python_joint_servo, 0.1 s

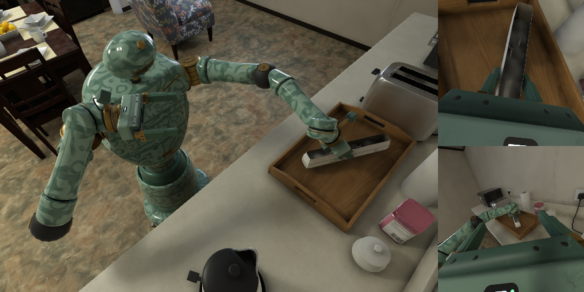R joints 101 39 -34 133 -132 77 24, 436 -48 369, 58 81 -7, 81 -59 -1, 110. L joints 115 29 -107 50 -145 98 55, 738 411 63, 32 55 -77, 87 -49 2, 47. Torso joints 215. Camera 853 -238 796, -48 38 -79, 68 73 -6
right.servo_j([1.771, 0.689, -0.597, 2.321, -2.297, 1.337, 0.412])
right.gripper.move(0.110)
left.servo_j([2.013, 0.500, -1.866, 0.878, -2.523, 1.711, 0.959])
left.gripper.move(0.047)
torso.move(0.215)

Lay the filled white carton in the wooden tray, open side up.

right.servo_j([1.771, 0.690, -0.596, 2.322, -2.297, 1.338, 0.412])
left.servo_j([1.988, 0.509, -1.867, 0.900, -2.534, 1.690, 0.988])
left.gripper.move(0.045)
